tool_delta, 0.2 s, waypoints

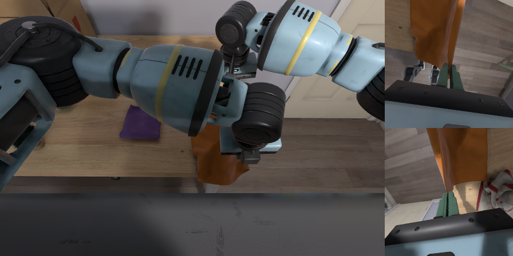R 121 433 394, 13 99 -2, -99 13 0, 2. L 125 433 191, 13 98 12, 99 -13 -2, 7. Base. Head 0 58. Camera 1336, 0 85 53, 100 0 0

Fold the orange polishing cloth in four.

R499510484499500501498 L502490484501500500499 B500500500
